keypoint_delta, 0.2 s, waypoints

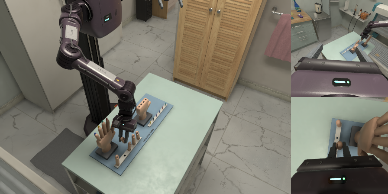R -114 984 665, -12 94 -33, -94 0 33, 19. L 150 589 1315, 22 41 -89, -96 -5 -26, 110. Base. Camera 1107, 0 71 70, 100 0 0

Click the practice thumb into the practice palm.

R499461512516500507549500479 L500500500499500500499499500 B500500500
